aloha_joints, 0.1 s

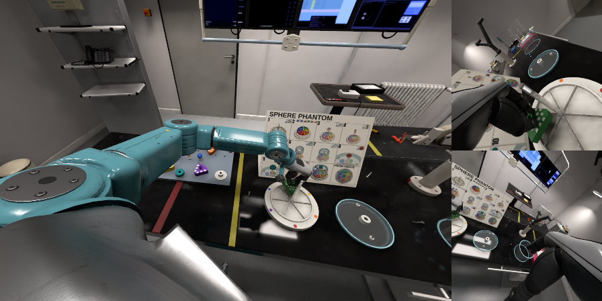R joints 25 116 11 123 110 -73 36, 341 -356 427, 0 0 -100, 100 0 0, 96, tips 15 -12 123, 21 106 124, 4 106 125. L joints 70 32 -82 91 58 -49 15, 532 74 83, 8 2 -100, -68 74 -4, 4, tips 15 -35 124, 22 -56 125, 5 -54 125. Torso joints 451. Base. Head 39 42. Camera 94 53 565, 58 47 -67, 63 -77 0
[1.221, 0.561, -1.429, 1.585, 1.009, -0.849, 0.255, 0.05, 0.015, -0.035, 0.124, 0.022, -0.056, 0.125, 0.005, -0.054, 0.125, 0.444, 2.031, 0.193, 2.153, 1.915, -1.271, 0.631, 1.00, 0.015, -0.012, 0.123, 0.021, 0.106, 0.124, 0.004, 0.106, 0.125, 0.451, 0.000, 0.000, 0.000, 0.687, 0.731]

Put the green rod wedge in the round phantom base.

[1.206, 0.562, -1.428, 1.590, 0.970, -0.843, 0.290, 0.00, 0.017, -0.046, 0.121, 0.020, -0.049, 0.123, 0.004, -0.050, 0.124, 0.444, 2.031, 0.193, 2.154, 1.915, -1.271, 0.631, 1.00, 0.015, -0.012, 0.123, 0.021, 0.106, 0.124, 0.004, 0.106, 0.125, 0.451, 0.000, 0.000, 0.000, 0.686, 0.731]
